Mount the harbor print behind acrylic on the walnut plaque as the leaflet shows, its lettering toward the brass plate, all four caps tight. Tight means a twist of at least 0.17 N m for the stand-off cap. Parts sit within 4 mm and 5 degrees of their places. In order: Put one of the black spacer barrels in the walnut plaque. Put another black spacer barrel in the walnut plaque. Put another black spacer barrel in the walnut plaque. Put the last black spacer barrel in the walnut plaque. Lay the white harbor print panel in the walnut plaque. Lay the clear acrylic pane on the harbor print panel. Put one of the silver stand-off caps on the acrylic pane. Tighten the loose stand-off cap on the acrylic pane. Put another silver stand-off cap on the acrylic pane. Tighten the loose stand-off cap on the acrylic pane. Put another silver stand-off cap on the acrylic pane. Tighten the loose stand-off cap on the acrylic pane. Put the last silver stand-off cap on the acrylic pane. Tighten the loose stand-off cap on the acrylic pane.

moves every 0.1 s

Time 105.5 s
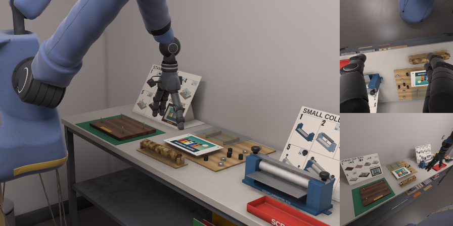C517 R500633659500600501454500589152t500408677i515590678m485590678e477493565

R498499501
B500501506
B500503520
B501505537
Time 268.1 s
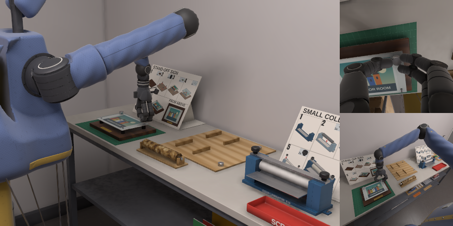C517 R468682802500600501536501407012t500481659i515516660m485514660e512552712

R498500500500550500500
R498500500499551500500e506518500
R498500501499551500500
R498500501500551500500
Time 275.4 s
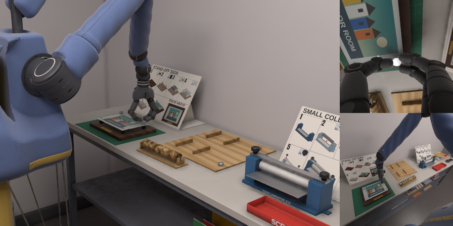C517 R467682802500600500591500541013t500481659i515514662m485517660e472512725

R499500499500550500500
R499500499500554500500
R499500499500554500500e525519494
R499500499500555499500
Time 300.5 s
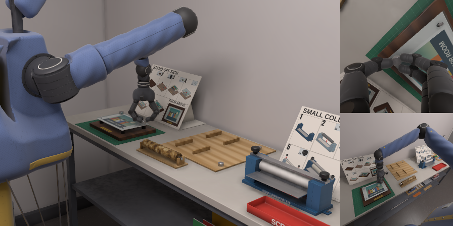C517 R468683802500600500402500518012t500481659i515517661m485516661e511551713

R498500500500531500500
R498500500500532500500e505514500
R498501500500532500500
R498501500500532500500
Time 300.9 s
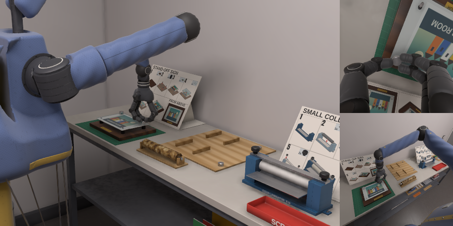C517 R468683802500600500420500560012t500481659i515516661m485515661e513556712

R498500500500532500500e505513499
R497501500500532500500
R497501500500533500500
R497500500500532500500e503508499
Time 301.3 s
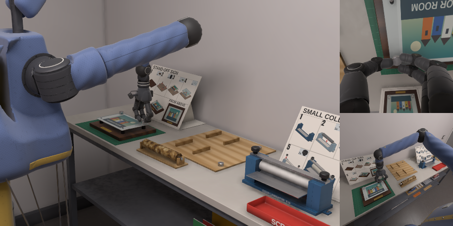C517 R468683802500600500455500589012t500481659i515516661m485515661e515560711

R497501500500530500500e497495502
R497501500500524500500e497492501
R497500500500516500500
R499499500500500500500
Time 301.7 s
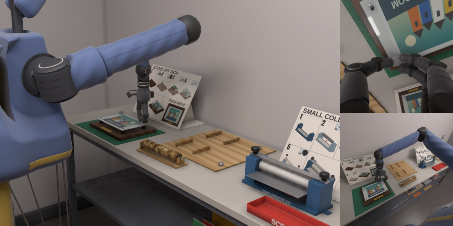C517 R468683802500600500481500598011t500481658i515515661m485515660e514558712

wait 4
Ri500489494m500490494
Rt500506497i500494497m500495497
R499499500500500500500t500499500i500500501m500501500
Rt500498500i500502500m500502500
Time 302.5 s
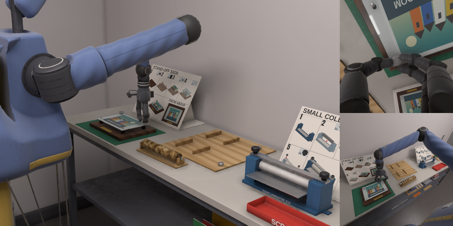C517 R468683802500600500477500597012t500481658i515516661m485515661e514558711

Rt500497500i500503500m500503500
Rt500495500i500505500m500505500
Rt500491502i500509500m500509500
Rt500490502i500507499
